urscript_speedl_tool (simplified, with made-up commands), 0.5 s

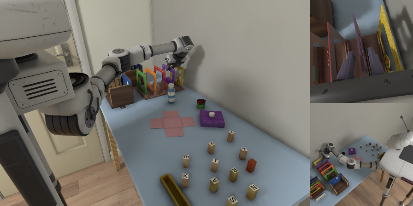R 75 354 1084, -33 74 58, 90 6 43, 28. Base. Camera 491, -2 48 88, 100 5 0

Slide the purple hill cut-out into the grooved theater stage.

speedl(in_tool([0.000, 0.001, 0.001, 0.00, 0.00, 0.00]), a=5)
rq_move(255)
set_base([0.000, 0.000, 0.000])
